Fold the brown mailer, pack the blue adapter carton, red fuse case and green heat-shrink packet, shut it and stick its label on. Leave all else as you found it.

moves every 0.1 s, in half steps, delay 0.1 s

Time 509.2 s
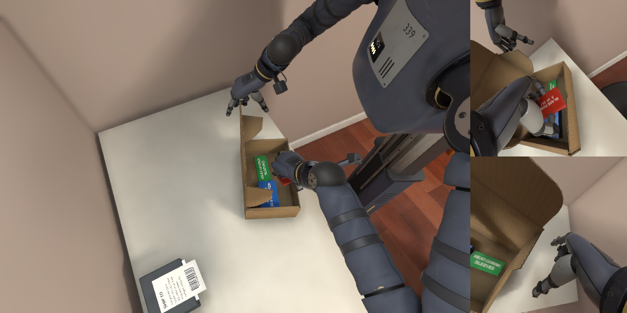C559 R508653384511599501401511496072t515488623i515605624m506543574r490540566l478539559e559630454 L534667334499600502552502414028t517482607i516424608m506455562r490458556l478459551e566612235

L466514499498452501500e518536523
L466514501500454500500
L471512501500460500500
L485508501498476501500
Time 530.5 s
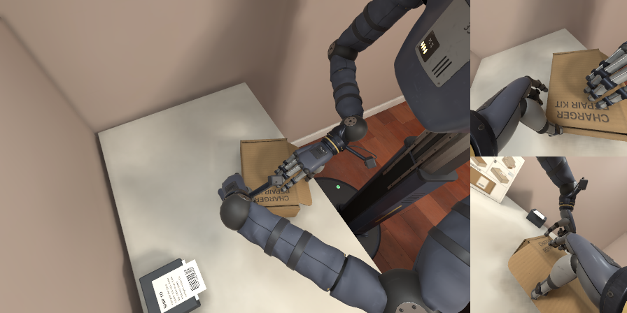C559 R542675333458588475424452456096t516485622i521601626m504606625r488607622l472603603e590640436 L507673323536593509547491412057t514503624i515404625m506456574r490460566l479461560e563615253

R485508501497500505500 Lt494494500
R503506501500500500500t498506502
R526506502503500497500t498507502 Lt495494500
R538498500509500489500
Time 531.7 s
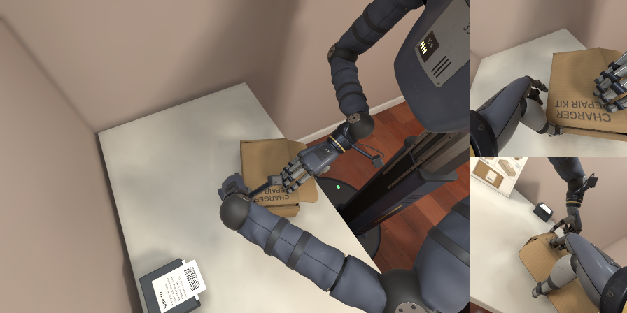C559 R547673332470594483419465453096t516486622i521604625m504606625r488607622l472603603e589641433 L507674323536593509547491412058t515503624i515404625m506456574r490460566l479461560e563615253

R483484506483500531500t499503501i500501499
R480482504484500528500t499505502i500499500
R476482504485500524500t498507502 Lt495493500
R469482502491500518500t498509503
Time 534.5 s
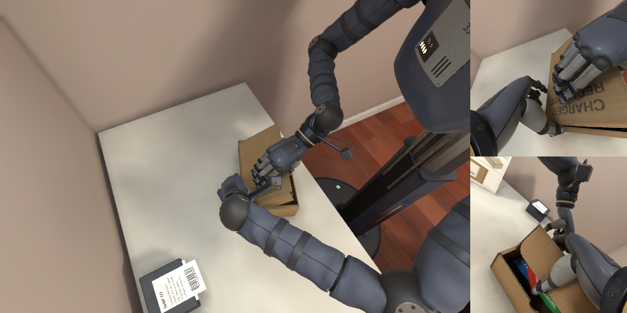C559 R527667332480597488417476450096t516491624i520606624m504601625r488601622l472600605e570634431 L507674323535593509547491412056t517502624i514407626m506456569r490459561l479460555e563615253

R515514499508500487500i501491502 Li501500500r500500502l500500502
R519510500509498489500i501492502m500498500 Lm500500502
R523508501508498487500i501492502 Lt498498501i500498500r500500501
R523506499508498487500t497504501i501491503m501497500 Lt498496500i500501500m500500501r500500501
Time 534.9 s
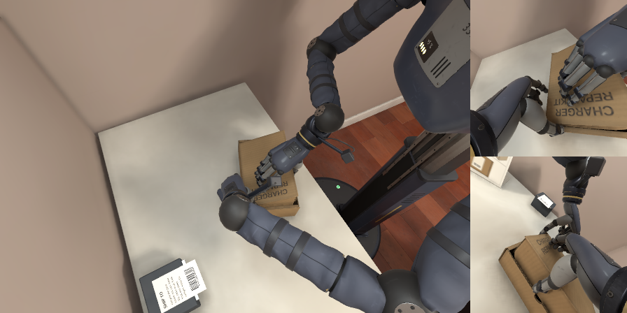C559 R531669333489599493415487449092t516494624i521602625m503601625r488601622l472600605e569634429 L507674323535593509546491412057t517503624i515407626m506456572r491459563l478460557e563615253

R512506498511500482500 Lt498498500i500499500m500500501l501500501
R499508496513500477500t500499500m500500501 Li500499500
R497510497513498477500t501497499i500495501m500501500
R497512497513500481500i500497500
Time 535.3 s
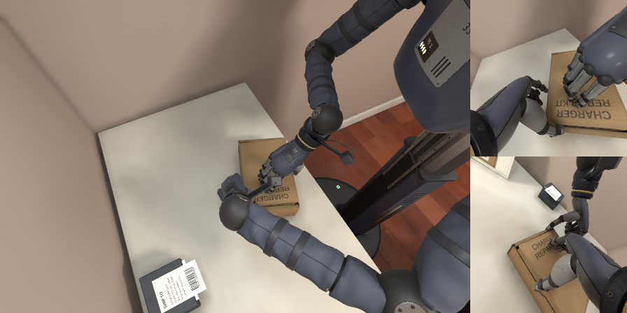C559 R533670332504600502415504448087t514496625i522596627m504600625r488601622l472600605e566633424 L507674323535593509546491412058t517504624i515405626m506456573r491459564l479460558e563615253

R497510499508500487500t501498500i499499500 Lt498499501i500499500m500500502r499500502l500501501
Ri499503499 Lt497498501
Ri500505499m500500501 Lr500501501l500500501
Lt497497501
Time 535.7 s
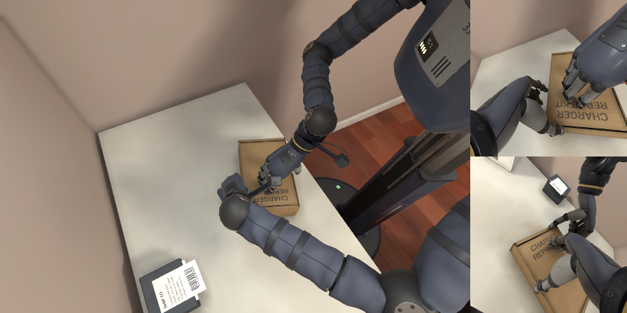C559 R533671332509599505415510448090t515494625i521597626m504601625r488601622l472600605e564632422 L507674324535593509546491412059t517504624i515404626m506456574r490460566l479461559e563615253

Ri500503499 Lt496497501
R497500499500500500500 L497502499500500500500t496497500
Lt496496500
hold
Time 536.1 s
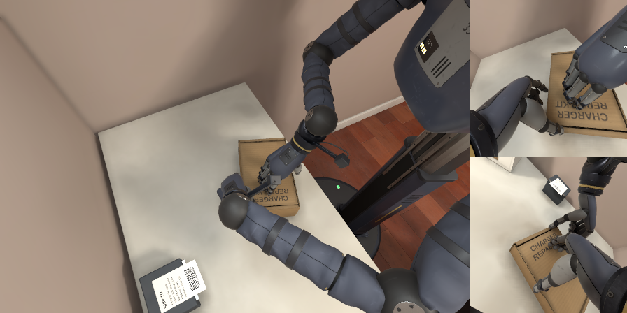C559 R533671332508600505415510448091t515494625i521600625m504600625r488601622l472600605e564632422 L507673324536593509546490412058t516503624i515404626m506456574r490460566l479461560e563615253

R500502500 Lt496497500
hold
L501504497t496496500
R498508501501500497500 L503510497503500501500t496496500
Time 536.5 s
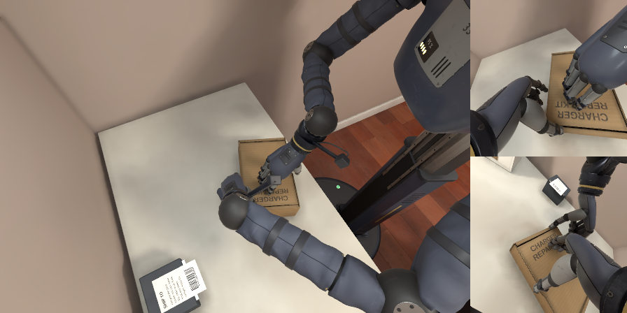C559 R533671332508600505415510448091t515494625i521600625m504600625r488601622l472600605e564632422 L507673323536593509546491412058t515503624i515404626m506456574r490460566l479461560e563615253

R499510503 L505516496505500503500
R501510502m501501501
hold
hold
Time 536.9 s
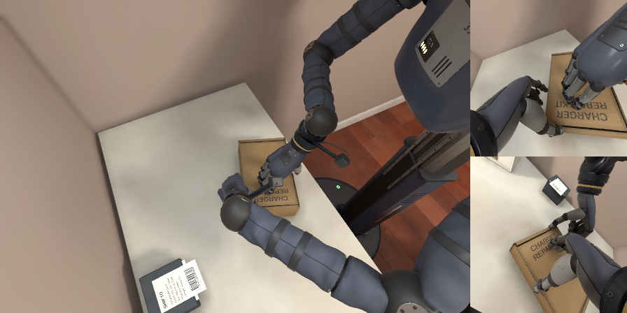C559 R533671332508600505415509448091t515494625i521600625m504600625r488601622l472600605e564632422 L507674323535593510546492412058t515503624i515404626m506456574r490460566l479461560e564615253

R498486501 L484492495t496495501
R498466501 L471470495
R497468499 L476472497
R500486500m499499499 L491488499t502502500
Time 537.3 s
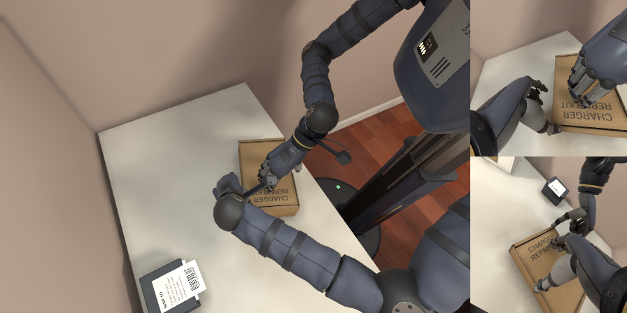C559 R533666332509599505415511448092t515494625i521600625m505601626r488601622l472600605e563631421 L503670323535593511546493412053t512499625i515404626m506456574r490460566l479461560e561614253

Lt503504500
hold
hold
Lt501501500i500498500
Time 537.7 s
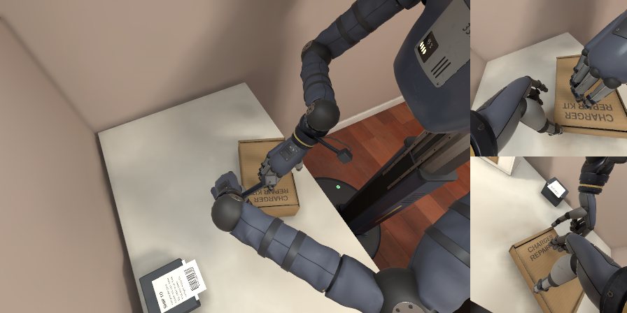C559 R533666332509599505415511448091t515494625i521600625m504600625r488601622l472600605e563631421 L503669323535593511546493412057t514502625i515404626m506456574r490460566l479461560e561614254

Lt500504500i500495500
Lt500507499i500494499
Lt500508498i500493498
hold
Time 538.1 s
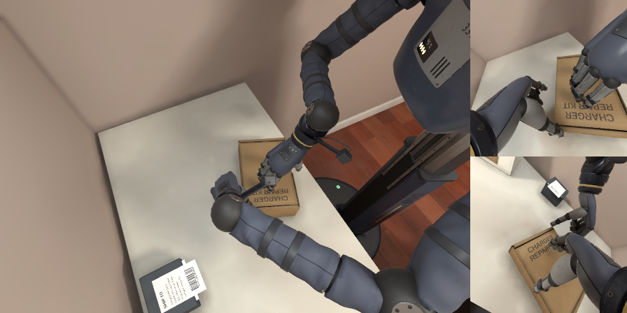C559 R533666332509599505415511448091t515494625i521600625m504600625r488601622l472600605e563631421 L503669323535593511546493412065t515508624i515399625m506456574r490460566l479461560e561614254

hold
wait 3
Rm500499500
Rt500498499i498502500m500483497r500490500l500498501
Rt500496499i496504499m501456481r500467493l502480505
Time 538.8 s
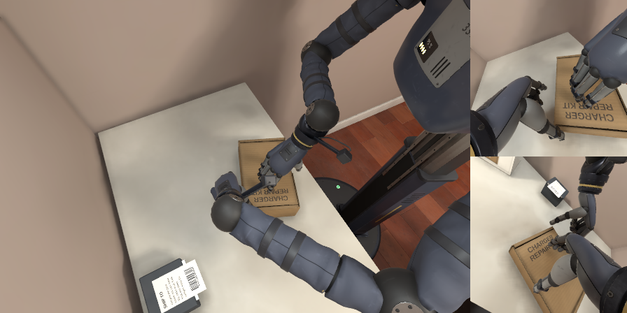C559 R533666332509599505415511448091t515494625i521600625m504599625r488600622l472600605e563631421 L503669323535593511546493412070t515512623i515396624m506456574r490460566l479461560e561614253

Rt500495499i495504499m502452463r502444467l506449494
Rt500496499i496503499m502466459r502454450l507443467
Rm501487473r502478459l505464454
Rl501491465
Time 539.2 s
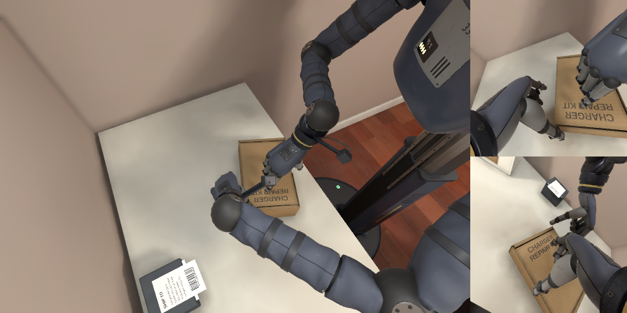C559 R533666332509599505415511448072t515489623i515605624m506545584r490541580l479540586e563631421 L503669323535593511546493412071t515512623i515396624m506456574r490460566l479461560e561614253

Rm500499494l500500487
Rm501500496r500500498l500502495
R496498512500494500500r500500498l500501497 L502490499t500489501i500506501
R478492547500476500500r500500498 L508464493497494505500t500483501i500512501
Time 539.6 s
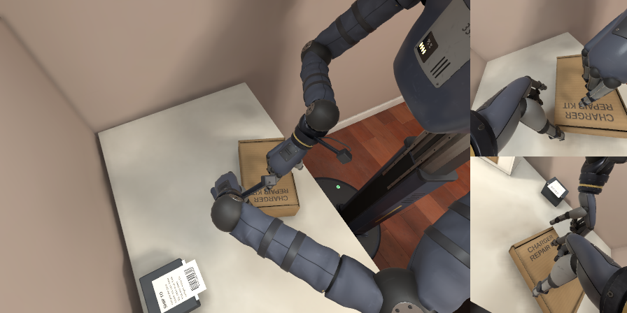C559 R533666333509599505416511448072t515488623i515606624m506544575r490540570l478539561e563631422 L503669323535593511546493412070t515511623i515396624m506456574r490460566l479461560e561613253

R459486581500460500500r500500498 L513442483493486511500t500484501i500511500
R453484594498452501500r500500498 L525436473491476518500t500486500i500507499
R456484595498450501500 L532440462490468522500t500486500i500509499
R455482593498452501500 L537442454489464525500t500487500i500512500
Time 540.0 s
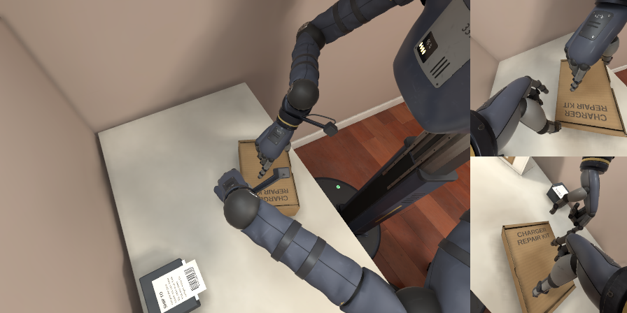C559 R524663350507599508435510425072t515488623i515606624m507544575r490540567l478539560e559621444 L506657318523597510559494419043t515491624i515410625m506456574r490460566l479461560e571607240

R454482591498452501500 L539444451488462527500t500496500i500512500
R453484594499452498500 L535450453488462527500t500498500i500505500
R460486583499458498500 L527464455490464528500t500499500i500505500
R477492545498476501500 L515488455491466530500t500498500
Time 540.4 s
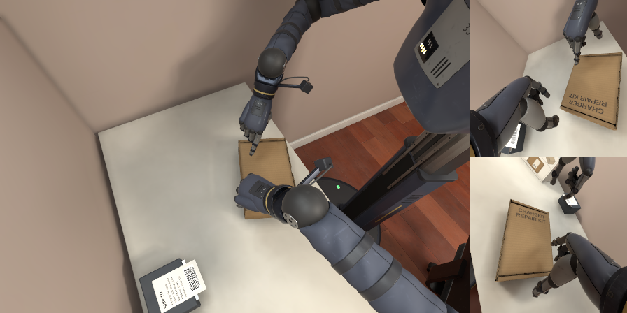C559 R516660367504600509462510408072t515488623i515606624m507544575r490540567l478539560e558611456 L512647308503600505578501437029t515483624i515423625m506456574r490460566l479461560e582600230

R494498513 L502514455494466534500t500499500
Rl501500500 L489542453497468537500
L480560454497472541500t500498500i500503500
L477568455497472541500t501500500i500501500
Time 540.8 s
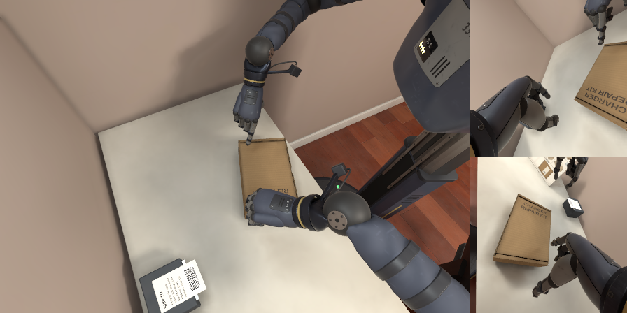C559 R513659373503600508472509404072t515488623i515606624m507544575r490540567l479539560e558607460 L511650297474596498589523460026t515482624i515426625m506456574r490460566l479461560e598601226

L475568458497470541500t500499500
Rr500500499 L474566458499470540500i500499500e571592563
L471562457501472540500e571596580
L467552456504476539500e565594594
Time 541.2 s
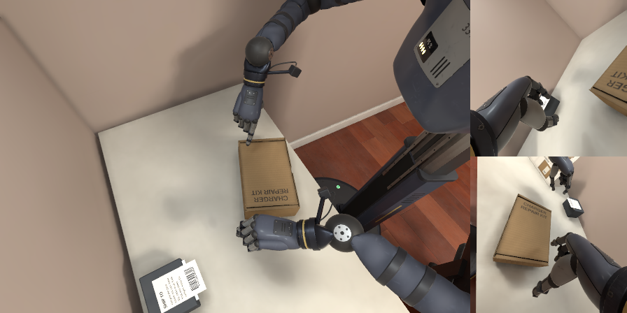C559 R512659373503600508472509404072t515488623i515606624m507544575r490540567l479539560e558607460 L505664287447584489584550478024t515481624i515426625m506456574r490460566l479461560e613619238

L463544458506478538500e550588606
L457536459510480537500e519568590
Re496494501 L454528463513482534500e482544561
L446522463516482537500e451526535
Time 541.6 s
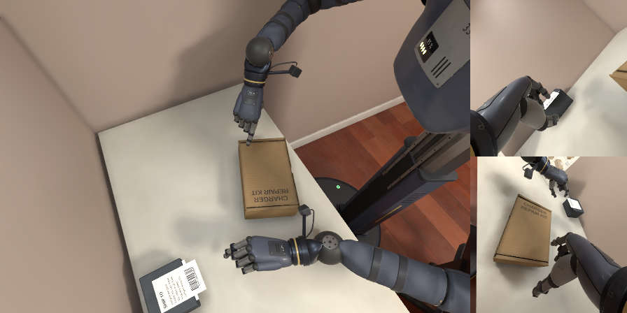C559 R513659373503600509472509404072t515488623i515606624m507544575r490540566l479539560e558607460 L495672278428568484569572495024t515480624i515426625m506456574r490460566l479461560e617634256

L441524461520482540500e426518525
L452516470515488533500e435512519
L477504487508496516500
hold
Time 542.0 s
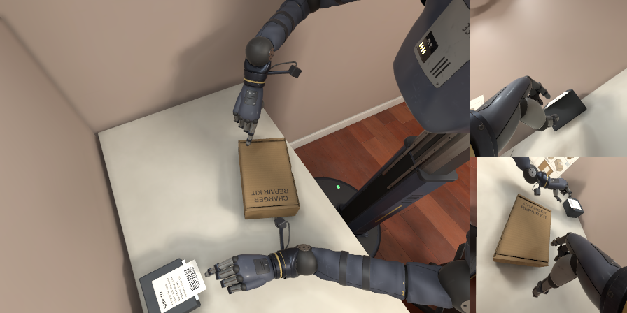C559 R512659373503600509472509404072t515488623i515606624m507544575r490540566l479539560e558607460 L485675271416551483550586509024t515480624i515426625m506456574r490460566l479461560e606636260

hold
hold
hold
hold
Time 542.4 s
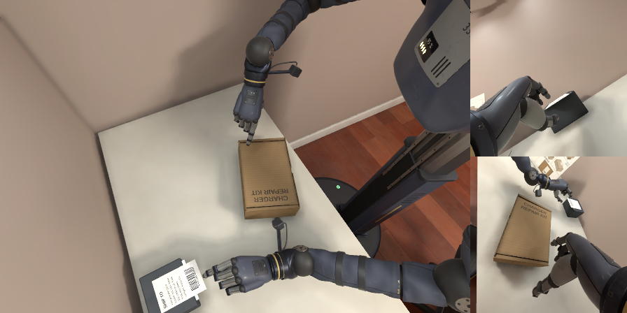C559 R513659373503600509472509404072t515488623i515606624m507544575r490540566l479539560e558607460 L484675271415550483549587510024t515480624i515426625m506456574r490460566l479461560e605636260

R498500501 L497502499
hold
R500500500
hold
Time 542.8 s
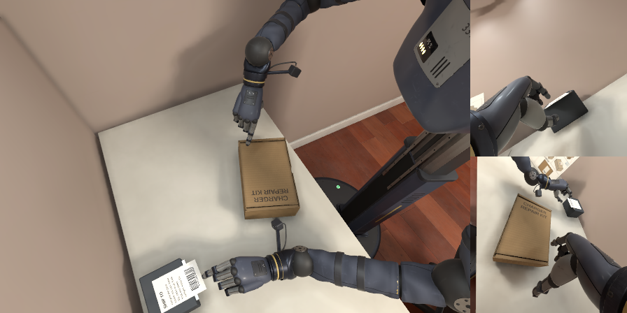C559 R512659373503600509472509404072t515488623i515606624m507544575r490540566l479539560e558607460 L484675270415550483549587510024t515480624i515426625m506456574r490460566l479461560e605636260

hold
L480498498t500495500i500505500
L463498496500498500500
L458498493i500505500
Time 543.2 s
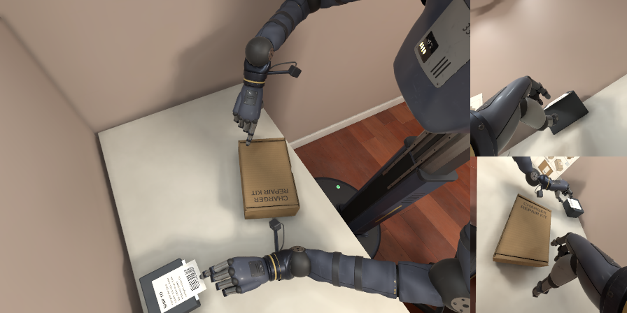C559 R512659373503600509472509404072t515488623i515606624m507544575r490540566l479539560e558607460 L480675270415550483549587511019t515477624i515429625m506456574r490460566l479461560e601636261

L462500494t500496500i500505500
L478500497t500496500i500505500
Lt500496500i500505500
L502500499t500496500i500506500
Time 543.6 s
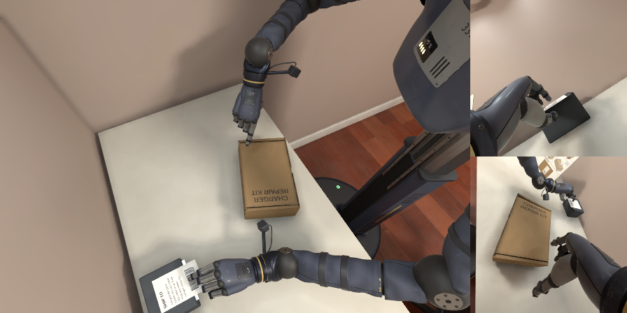C559 R512659373503600509472509404072t515488623i515606624m507544575r490540566l479539560e558607460 L475675269415550483549587511012t515473624i515435626m506456574r490460566l479461560e596636262

Lt500496500i500505500
Lt500496500i500506500
Lt500496500i501506500
Lt500496500i501506500
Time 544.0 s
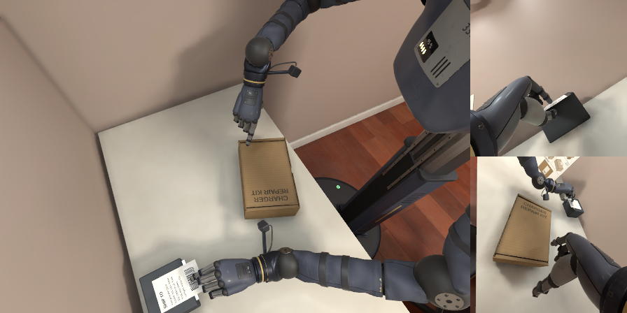C559 R512659373503600509472509404072t515488623i515606624m507544575r490540566l479539560e558607460 L475675269415550482549587511004t515468624i516442626m506456574r490460566l479461560e596636262

Lt500496500i501506500
Lt500495500i501506499
Lt500495500i500502499
Lt500495500
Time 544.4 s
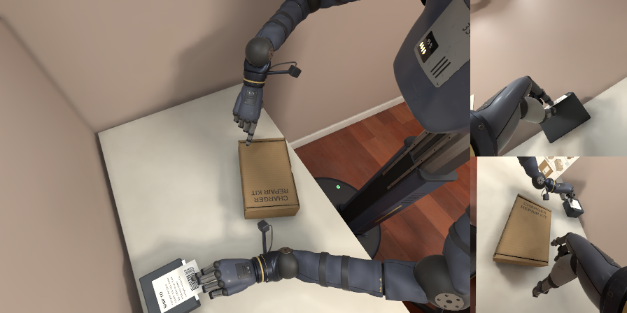C559 R512659373503600509472509404072t515488623i515606624m507544575r490540566l479539560e558607460 L475675269415550482549587511000t515464625i517446626m506456574r490460566l479461560e596636262

Lt500497499i501506499
L500498500t500493497i502512496m500500497r500499498l500500498
L500488500t501489495i503518493r500500497
L500476500t501488495m500500497r500500497l501500497
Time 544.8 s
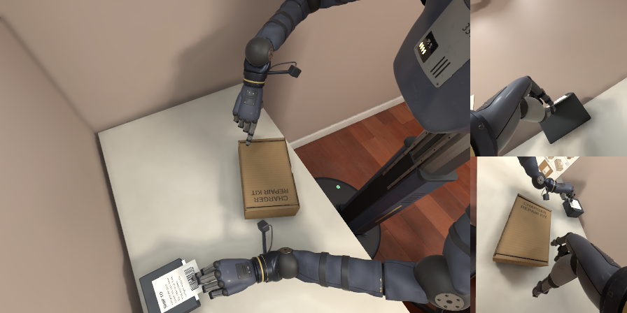C559 R512659373503600509472509404072t515488623i515606624m507544575r490540566l479539560e558607460 L475674269415550482549587511000t515461624i517449625m506456572r490460564l479461558e597636262

L502468499m500500497r500500497
L504464501m500500497r500500497l501499498
L503456501t501489496i502513495m500500497r500500497l500500498
L500452500m500500497r500500497l500500498
